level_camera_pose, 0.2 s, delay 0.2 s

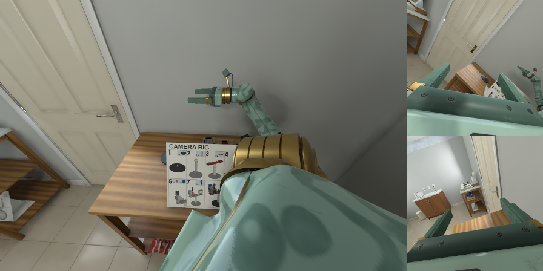R -39 228 567, -98 8 18, 19 6 98, 110. L -415 303 -154, -27 7 96, 86 -43 28, 110. Base. Head -63 38. Camera 647, 0 62 79, 100 0 0
R490557392402508518519506598110 L396576211473507596586457528110 B500500500 E500500

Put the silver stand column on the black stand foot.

R500560391408534518530534589100 E501500
